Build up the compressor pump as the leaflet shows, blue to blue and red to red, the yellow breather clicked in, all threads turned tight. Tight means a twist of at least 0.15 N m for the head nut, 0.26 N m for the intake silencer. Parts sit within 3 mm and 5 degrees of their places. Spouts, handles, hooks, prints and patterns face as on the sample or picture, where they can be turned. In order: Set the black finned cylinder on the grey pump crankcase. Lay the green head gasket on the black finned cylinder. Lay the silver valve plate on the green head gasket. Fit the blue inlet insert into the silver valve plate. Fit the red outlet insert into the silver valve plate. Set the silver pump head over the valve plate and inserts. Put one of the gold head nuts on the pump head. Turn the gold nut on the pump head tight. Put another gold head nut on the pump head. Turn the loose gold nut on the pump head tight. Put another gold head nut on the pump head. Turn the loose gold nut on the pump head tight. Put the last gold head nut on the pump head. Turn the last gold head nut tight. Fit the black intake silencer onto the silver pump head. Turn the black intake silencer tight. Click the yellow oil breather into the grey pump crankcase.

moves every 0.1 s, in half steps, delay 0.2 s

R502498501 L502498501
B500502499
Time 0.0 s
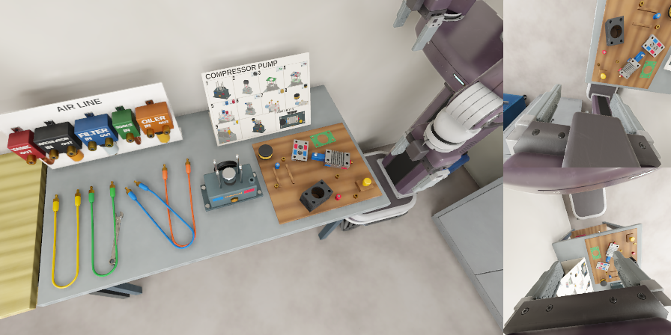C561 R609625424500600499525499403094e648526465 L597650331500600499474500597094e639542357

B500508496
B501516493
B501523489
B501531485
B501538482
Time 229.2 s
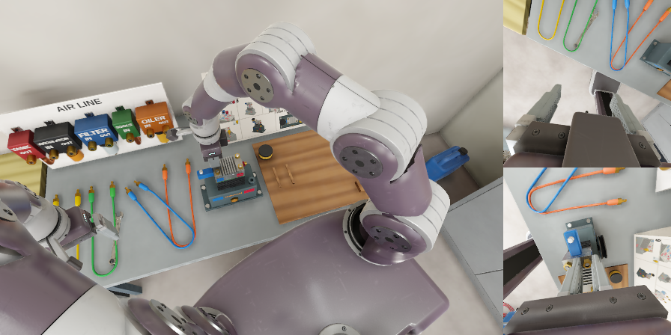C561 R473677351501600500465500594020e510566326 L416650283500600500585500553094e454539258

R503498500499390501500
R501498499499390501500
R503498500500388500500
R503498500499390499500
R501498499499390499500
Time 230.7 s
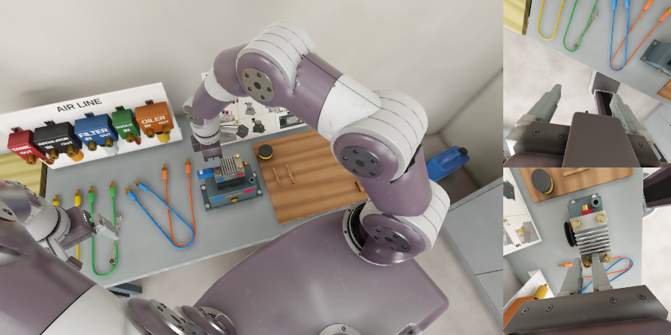C561 R473677351500600500534500406020e510565326 L415650283500600500585500553094e454539258

R501500499500390500500
R503500500500390500500
R504498499500390500500
R504498499500400500500
R501498499500416500500
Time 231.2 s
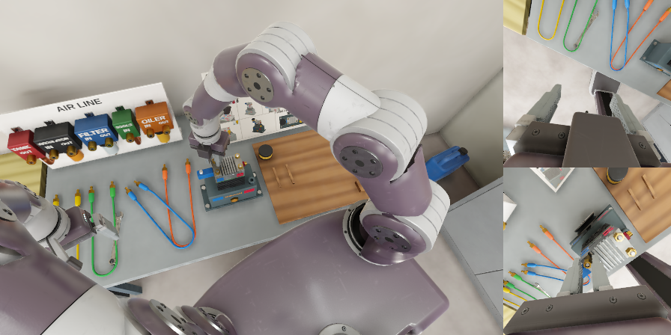C561 R473677352500600500598500482020e510566326 L415650283500600500585500553094e454539258

R501498499500450500500
hold
hold
R503498500500500500480
hold
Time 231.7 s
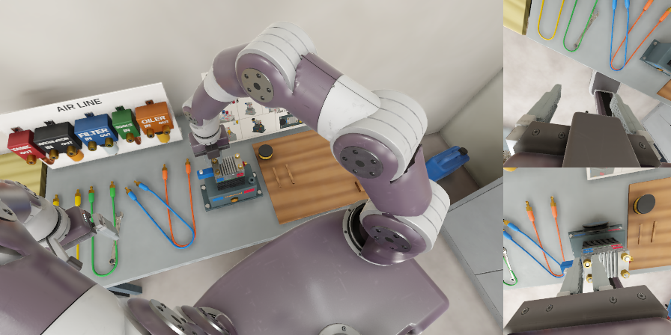C561 R473677351500600500595500532020e510566326 L416650283500600500585500553094e454539258

hold
hold
R503498500500506500500
R503498500500536500500
R503498500500570500500
R503498500501594501500
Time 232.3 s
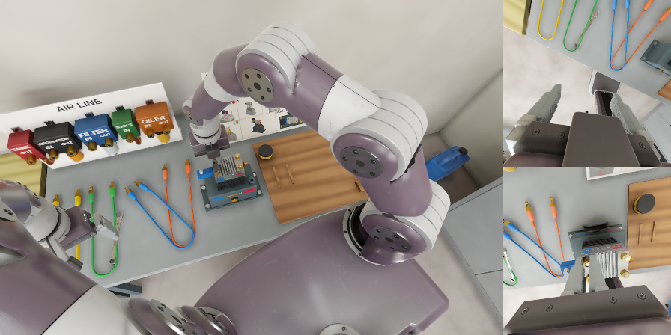C561 R473677351500600500595500531012e510566326 L416650283500600500585500553094e454539258

R503498500501604501500
R503498500500608500500
R503500500501610501500
R503500500501612501500
R503500500501612501500
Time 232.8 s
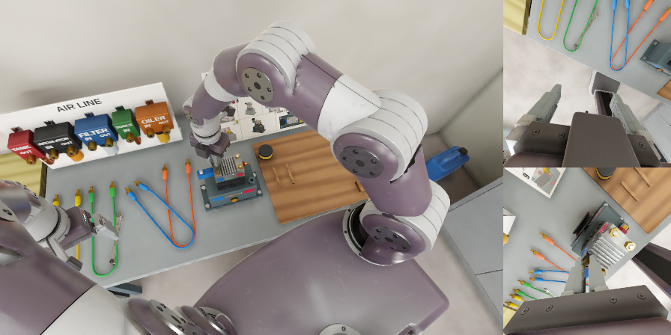C561 R473677351500600499586500449012e510566326 L415650283500600500585500553094e454539258

R503500500501612501500
R503500500501610499500
R503500500501610499500
R503500500503610500500
R503500500503610500500
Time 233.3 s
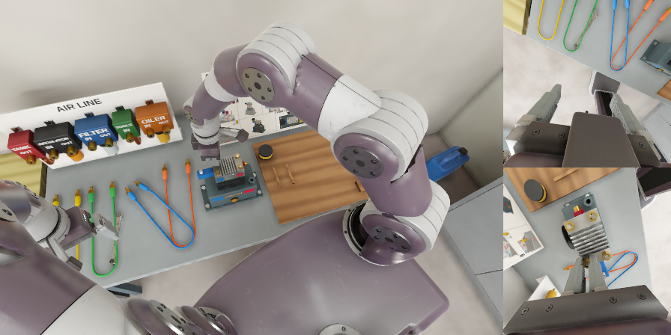C561 R473677351500600500498500400012e510566326 L415650283500600500585500553094e454539258

R503500500503610500500
R503500500503610500500
R503500500503612500500
R503500500503610500500
R503500500503610500500
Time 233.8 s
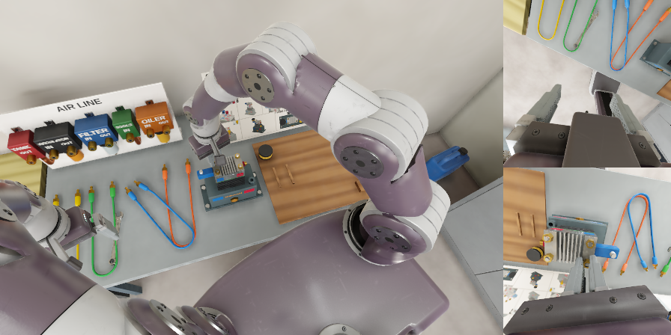C561 R473677351500600500413500451012e510566326 L416650283500600500585500553094e454539258

R503500500503610500500
R503500500501610499500
R503500500501612499500
R503500500503612500500
R503500500503610500500
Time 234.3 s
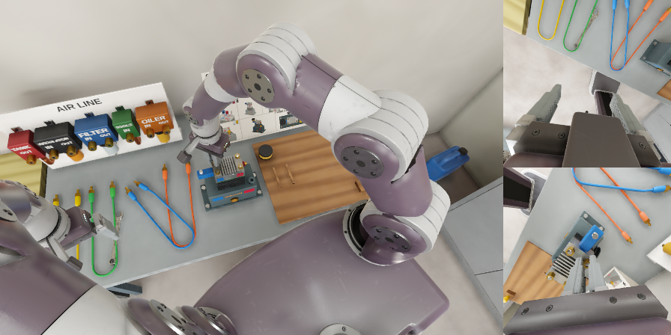C561 R473677351500600500414500551012e510566326 L416650283500600500585500553094e454539258

R503500500501608499500
R503500500501600499500
R503500500503584500500
R503500500501550499500
R503500500500518500500
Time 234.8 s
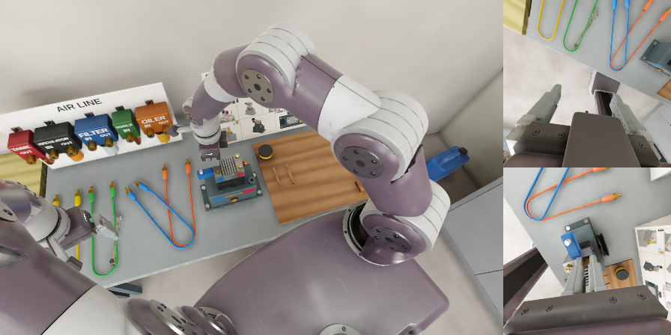C561 R473677351500600499497501600012e510566326 L416650283500600500585500553094e454539258

hold
hold
R503500500500500500510
R503500500500500500508
R503498500501492501500
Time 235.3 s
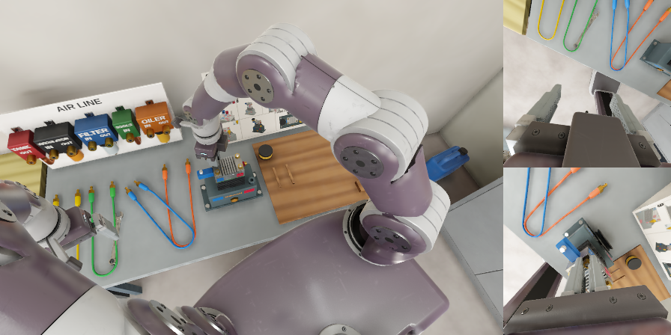C561 R473677351500600499520501598012e510566326 L415650283500600500585500553094e454539258

R501496499501464501500
R501496499500430500500
R503498500500406500500
R503498500500394500500
R503498500499392499500
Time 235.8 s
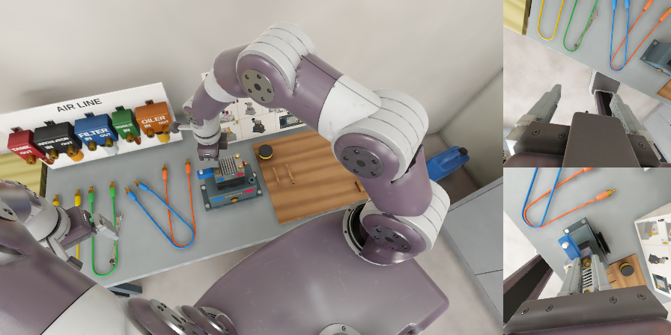C561 R473677351500600500493500600020e510566326 L416650283500600500585500553094e454539258

R501498499499390499500
R501498499500390500500
R504498499499390501500
R504498499497388500500
R503498500500388500500
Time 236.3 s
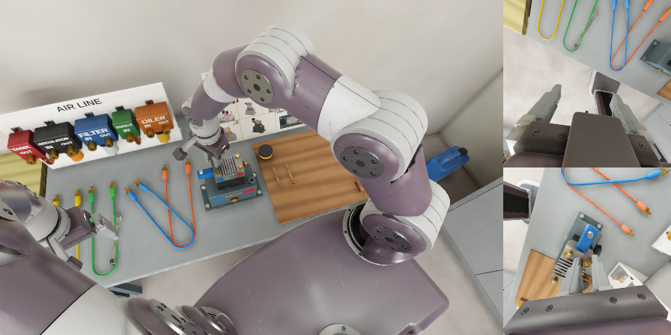C561 R473677352501600501412500547020e510566326 L416650283500600500585500553094e454539258

R503498500500390500500
R501498499500390500500
R501498499500390500500
R503498500499390499500
R503500500499390499500
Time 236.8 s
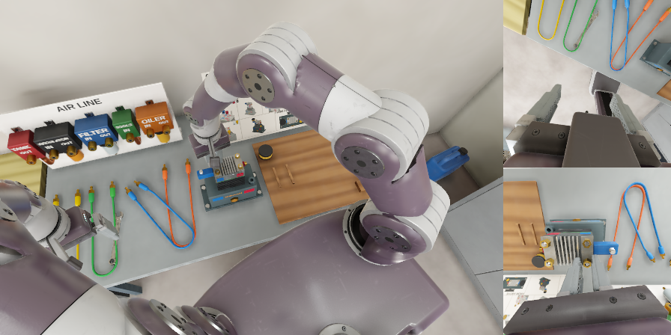C561 R473677351500600500415500447020e510566326 L416650283500600500585500553094e454539258

R503500500500388500500
R503498497500388500500
R503498497500390500500
R503498500500390500500
R503498500499388499500
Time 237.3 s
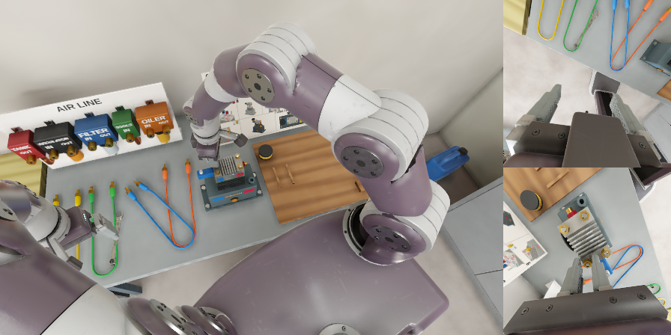C561 R473677351500600500504500400020e510566326 L416650283500600500585500553094e454539258

R503498500499390499500
R503498500499390501500
R503498500499388501500
R503498497500390500500
R503498497500400500500
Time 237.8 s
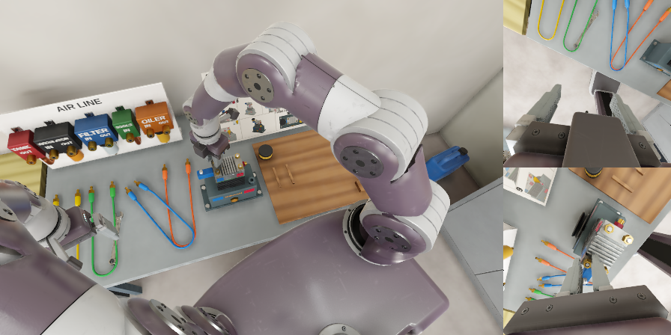C561 R473677352500600500588500453020e510566326 L415650283500600500585500553094e454539258

R501498499500418500500
R503498500500450500500
hold
hold
R503498500500500500480
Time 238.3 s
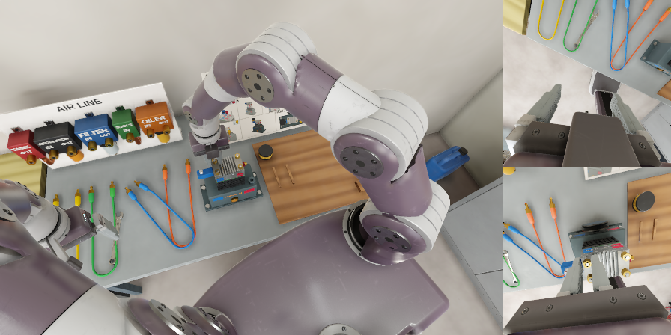C561 R473677351500600500595500531020e510566326 L416650283500600500585500553094e454539258

hold
hold
hold
hold
hold
R503498497500506500500
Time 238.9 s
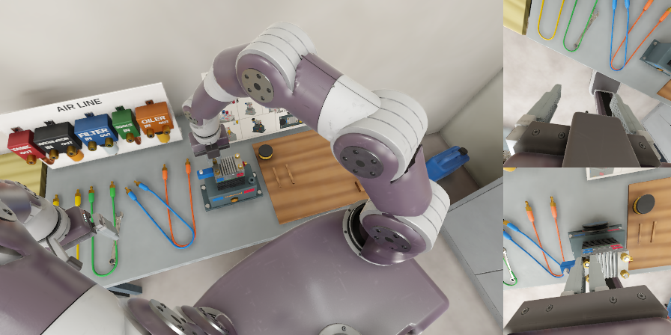C561 R473677351500600500595500532012e510566326 L415650283500600500585500553094e454539258

R503498497500536500500
R503498497501570501500
R501498499501594501500
R501498499500604500500
R501498499500608500500
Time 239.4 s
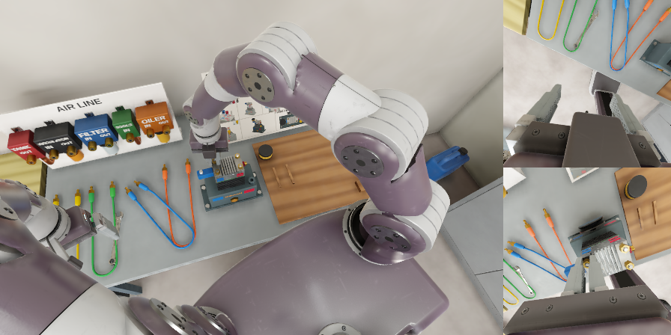C561 R473677352500600500600500497012e510566326 L416650283500600500585500553094e454539258

R501500499501612501500
R501500499501612501500
R501500499500610500500
R501500499500610500500
R501500499501610501500
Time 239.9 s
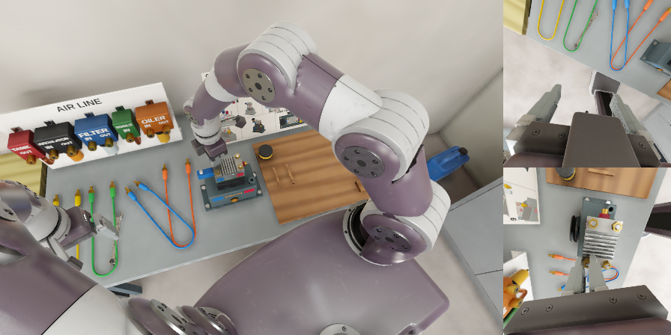C561 R473677351500600500548500413012e510566326 L416650283500600500585500553094e454539258

R501500499501612501500
R501500499500612500500
R501500501501610501500
R501500501503610500500
R501500501503610500500
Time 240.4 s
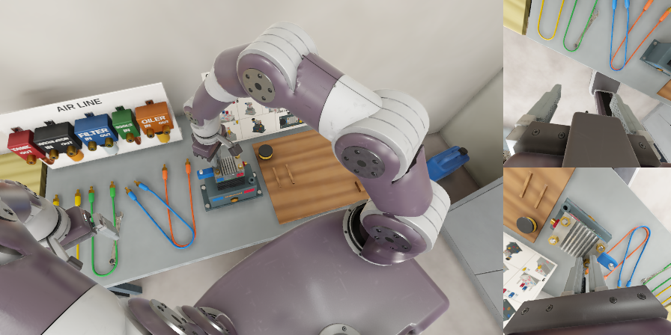C561 R473677351500600500449500414012e510566326 L416650283500600500585500553094e454539258

R501500501501610501500
R501500501501612501500
R501500501503612500500
R503500500503610500500
R503500500503610500500e494496503 Le500502500
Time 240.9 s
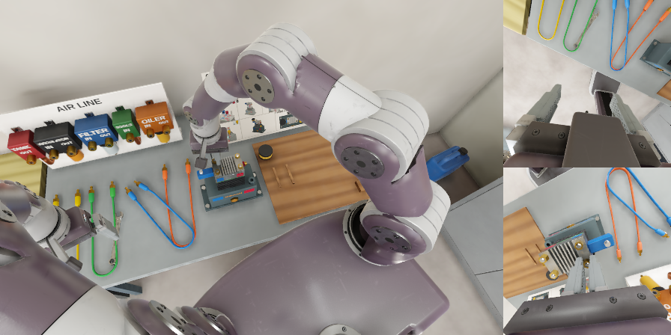C561 R473677351500600500400500501012e510566326 L416650283500600500585500553094e454539258

R503500500503612500500
R503500500503612500500
R503500500503612500500
R503500500503608500500
R503500500503600500500
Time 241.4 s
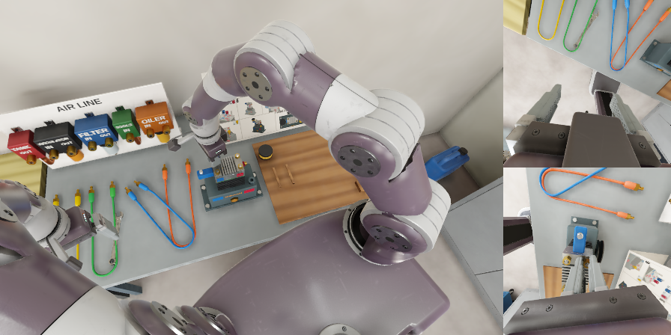C561 R473677351501600500451501587012e509565327 L415650283500600500585500553094e454539258

R503500500501584501500
R503500500501550501500
hold
hold
R503500500500500500500
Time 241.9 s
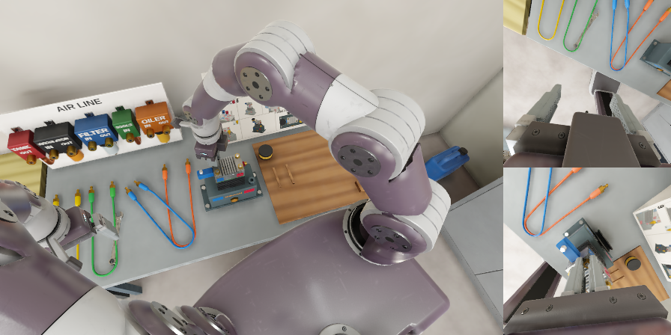C561 R473677351500600499519501598012e509566327 L415650283500600500585500553094e454539258

hold
hold
R504500499500500500510
R504500499500500500508
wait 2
R503496500501494501500
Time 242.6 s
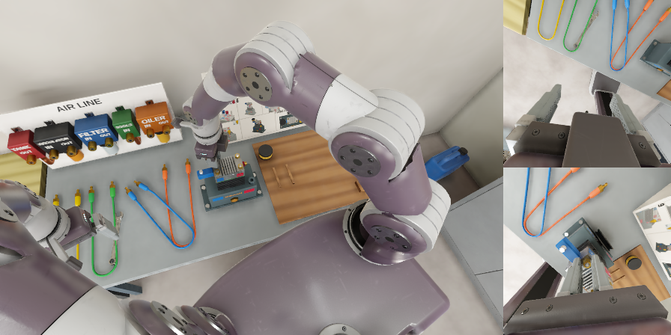C561 R473677351501600499520501598020e509566327 L415650283500600500585500553094e454539258

R503496500501464501500
R501498499500430500500
R501500499499408499500
R503500500500396500500
R503498500500390500500
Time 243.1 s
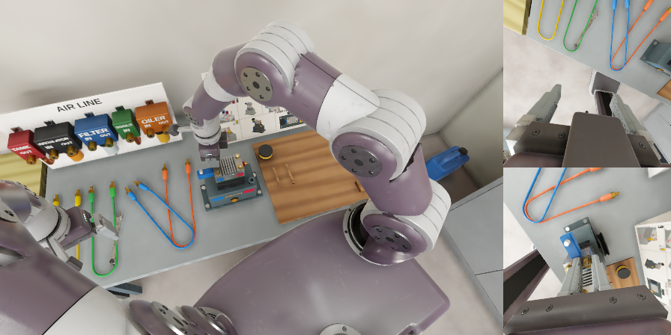C561 R473677351500600500484500599020e509565326 L416650283500600500585500553094e454539258

R503498500500390500500
R501498499499388501500
R501498499497390500500
R503498500499390499500
R503498500500390500500
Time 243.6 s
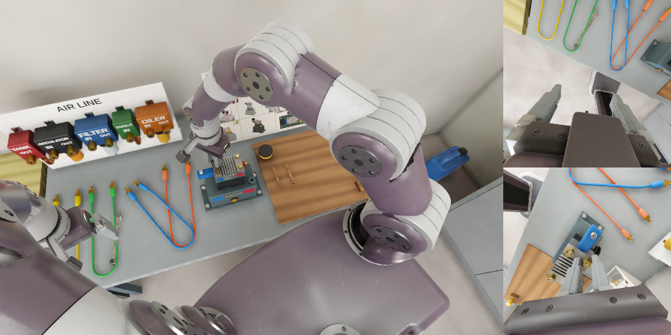C561 R473677351500600500407500537020e509565326 L416650283500600500585500553094e454539258

R503498500500388500500
R503498500500390500500
R501498499500390500500
R503500497499390499500
R504500499499388499500
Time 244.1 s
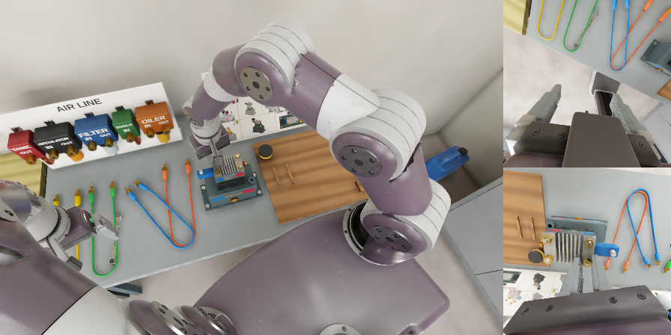C561 R473677352500600501421500438020e509565326 L416650283500600500585500553094e454539258

R503498500500388500500
R503498500499390501500
R501498499500390500500
R503498500500390500500
R503498500500390500500
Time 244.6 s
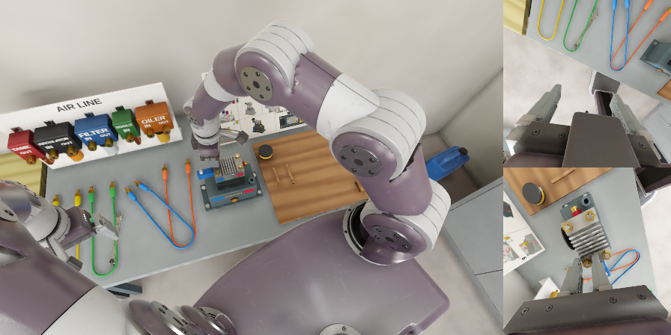C561 R473677351500600500514500401020e509565327 L416650283500600500585500553094e454539258

R503498500500388500500
R503498497500388500500
R503498497499390499500
R501498499499392499500
R503498500499400501500
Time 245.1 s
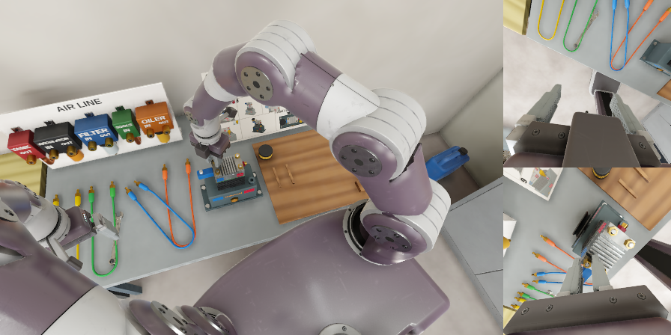C561 R473677351500600500593500463020e509565327 L416650283500600500585500553094e454539258

R503498500499416501500
R503498500500450500500
hold
hold
R501500499501500501480
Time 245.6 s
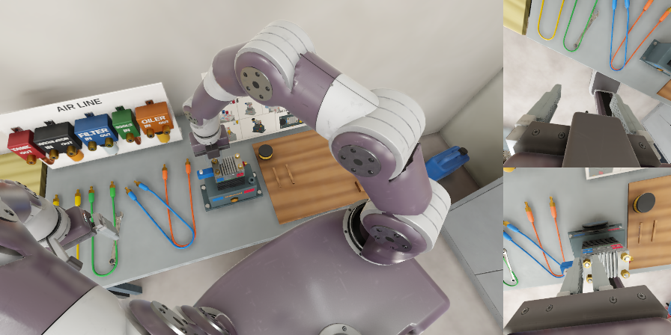C561 R473677351500600499595500532020e509566327 L416650283500600500585500553094e454539258

hold
hold
hold
R503498500500506500500
R503498500500536500500
R503500500500570500500
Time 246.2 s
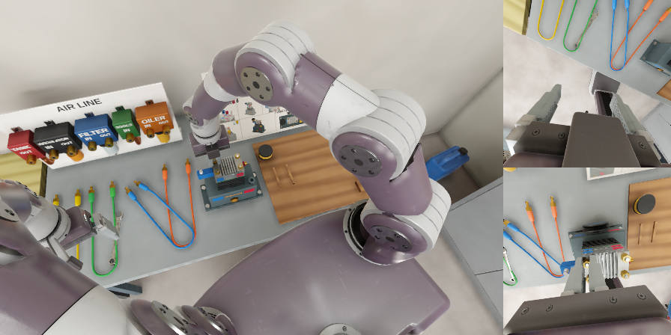C561 R473677351500600500595500532012e509565327 L416650283500600500585500553094e454539258

R501500499500592500500
R501500499501604501500
R501500499501610501500
R501500499501610501500
R501500499501612501500
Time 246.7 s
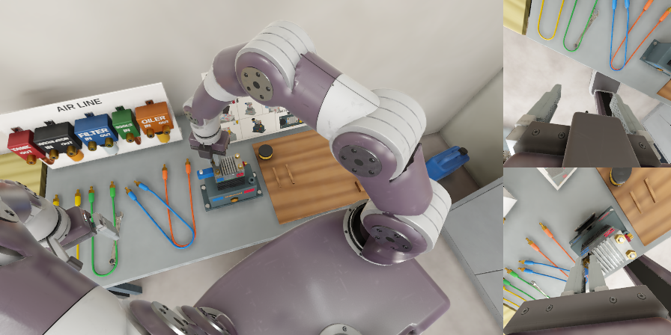C561 R473677351500600500595500467012e509566327 L416650283500600500585500553094e454539258

R501500499501610501500
R501500499501610501500
R501500499503612500500
R501500499501612499500
R503500500501610501500
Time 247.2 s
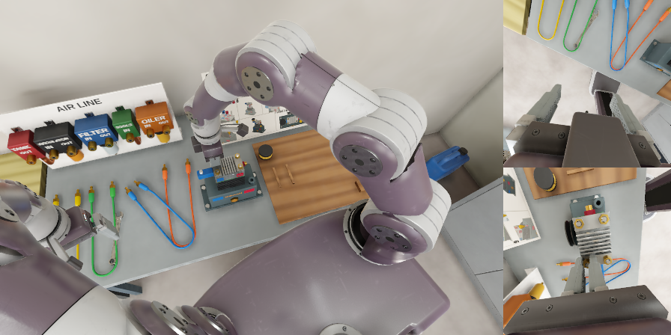C561 R473677351500600500520500402012e510565327 L416650283500600500585500553094e454539258

R503500500501610501500
R501500501501612501500
R501500501501610501500
R501500501503610500500
R503500500503610500500
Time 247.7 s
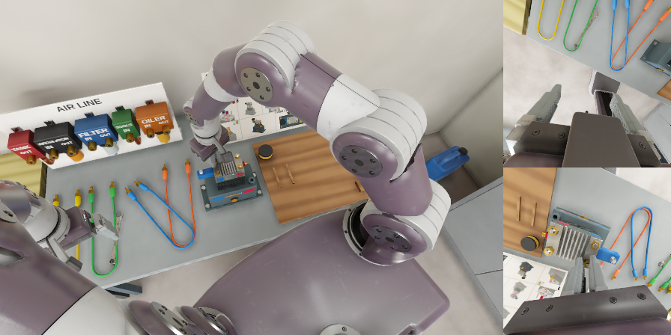C561 R473677351500600500425500434012e509566327 L415650283500600500585500553094e454539258

R503500500503612500500
R503500500503612500500
R503500500503610500500
R503500500503610500500
R503500500501610501500
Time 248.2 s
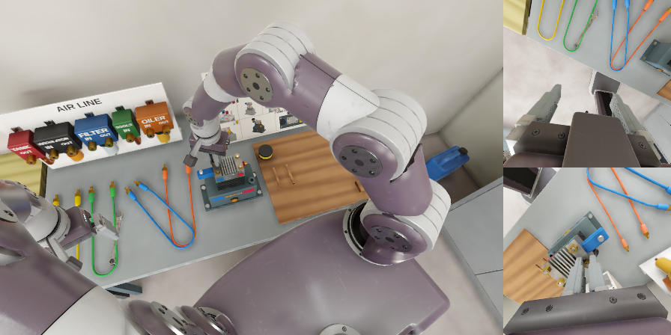C561 R473677351500600500405500532012e509566326 L415650283500600500585500553094e454539258

R503500500501610501500
R503500500503608500500
R503500500503600500500
R503500500503586500500
R503500500500550500500
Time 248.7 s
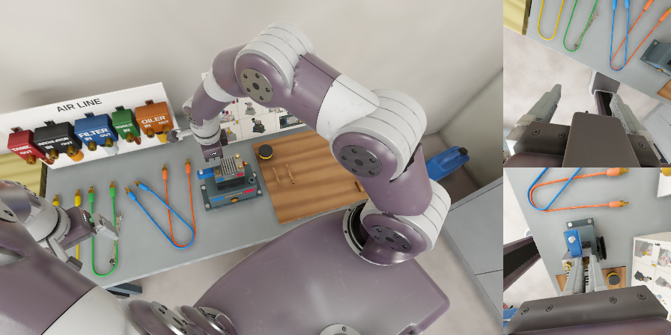C561 R473677351500600500479501598012e509566327 L415650283500600500585500553094e454539258

R503500500500516500500
hold
hold
R503500500500500500510
R503500500500500500508
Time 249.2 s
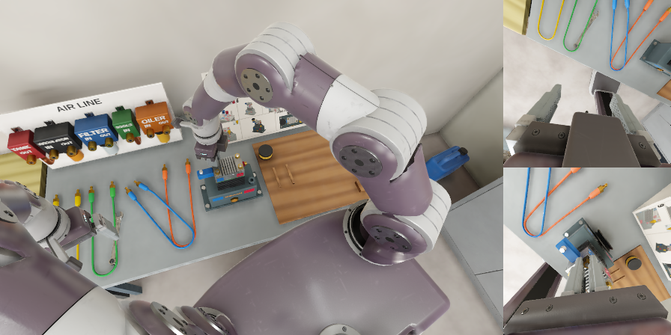C561 R473677351500600499520501598012e509566327 L416650283500600500585500553094e454539258

hold
hold
R503496497500480500500
R503496497500446500500
R503498500500418500500
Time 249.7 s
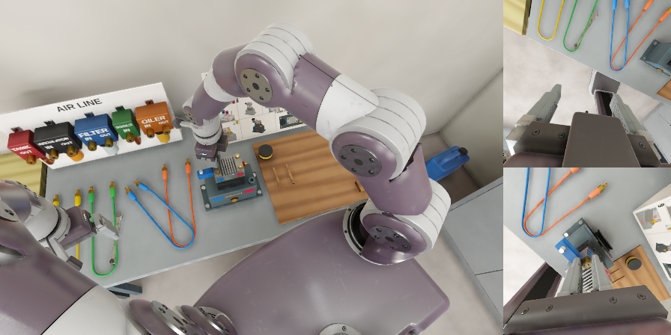C561 R473678352500600499518501598020e509566327 L416650283500600500585500553094e454539258

R503500500500400500500
R503500500500392500500
R503498500500390500500
R503498500499388501500
R501498499497388500500
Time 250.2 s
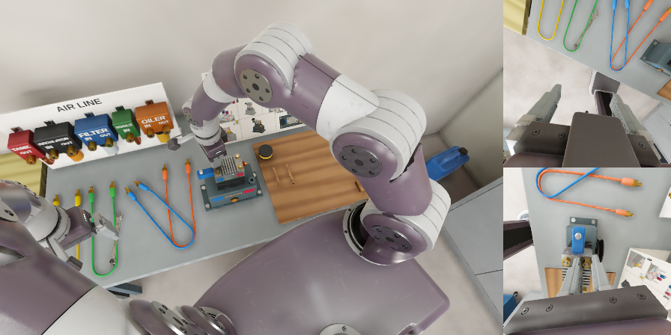C561 R473677351501600500438500579020e509566326 L416650283500600500585500553094e454539258

R503498500500390500500
R503498500500388500500
R504498499500390500500
R503500497499390499500
R501500499499388499500
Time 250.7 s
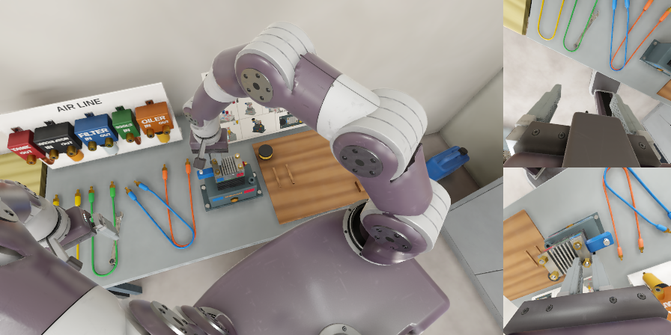C561 R473677352500600501401500486020e509566326 L416650283500600500585500553094e454539258

R503498500500390500500
R503498500499390501500
R503498500500390500500
R503498500500390500500
R503498497499390499500
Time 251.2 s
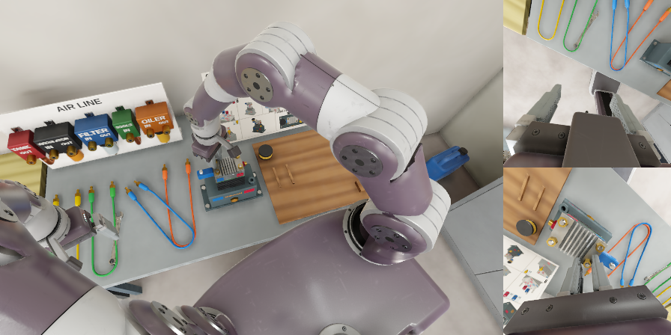C561 R473677352500600500463500407020e510566326 L416650283500600500585500553094e454539258

R501498499499390499500
R501498499500388500500
R503498500500390500500
R503498500499390501500
R503498500499390501500
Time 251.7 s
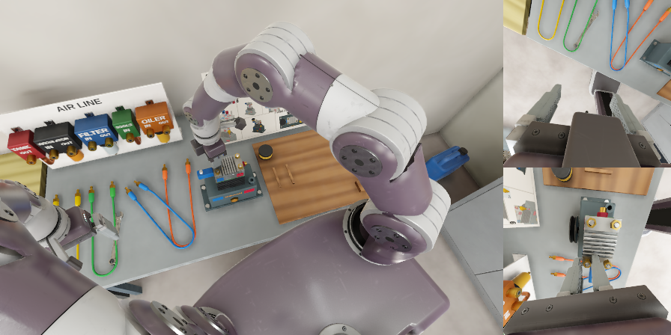C561 R473677351500600500562500421020e509566326 L415650283500600500585500553094e454539258

R503498500500390500500
R503498497500396500500
R503500497500406500500
R503500500500432500500
R503498500500468500500
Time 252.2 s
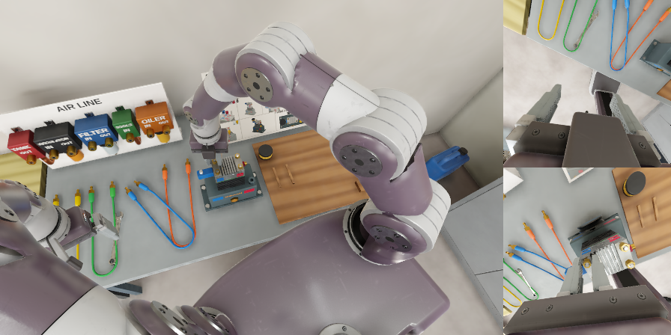C561 R473677351500600500599500510020e509566327 L416650283500600500585500553094e454539258

hold
hold
R501498499500502500480
hold
hold
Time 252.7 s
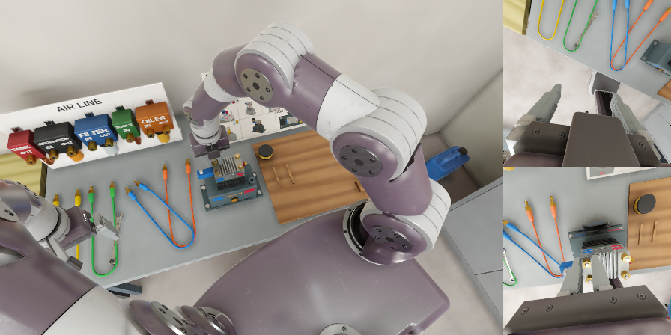C561 R473677351500600500595500532020e509566327 L416650283500600500585500553094e454539258

hold
R503498500500518500500
R503498500501552501500
R503500500501582501500
R503500500501600501500
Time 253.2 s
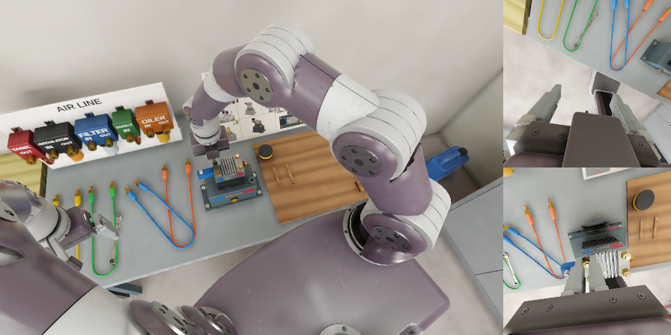C561 R473677351500600500598500521012e509566327 L416650283500600500585500553094e454539258

R503500500501608501500
R501500499501610501500
R501500499501610501500
R503500500501610501500
R503500500503610500500
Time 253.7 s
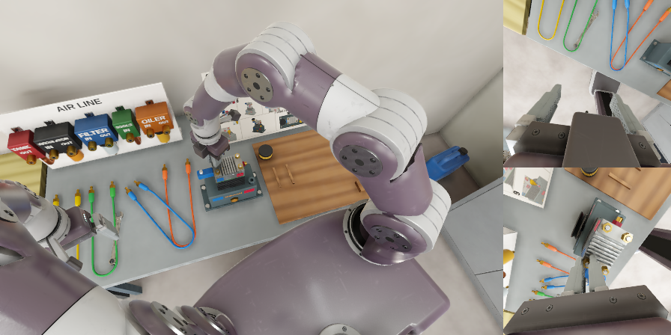C561 R473677351500600499573500432012e510566327 L416650283500600500585500553094e454539258

R503500500503610500500
R503500500501610501500
R503500500501612501500
R503500500501612501500
R503500500503610500500
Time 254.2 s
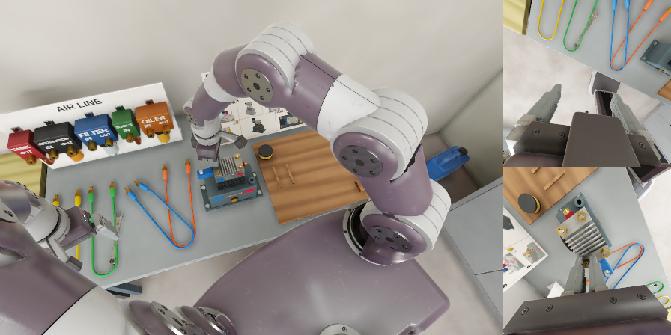C561 R473677351500600500478500402012e510566326 L415650283500600500585500553094e454539258

R503500500503610500500
R503500500503610500500
R503500500500612500500
R503500500500612500500
R503500500501614501500
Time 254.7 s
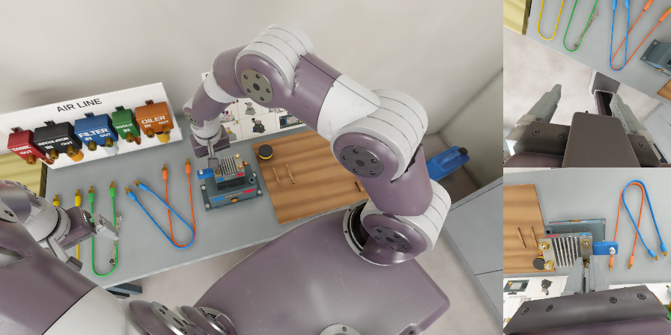C561 R473677351500600500405500469012e509566326 L416650283500600500585500553094e454539258

R503500500503616500500
R503500500500610500500
R503500500500598500500
R503500500501570501500
R501500499501534501500
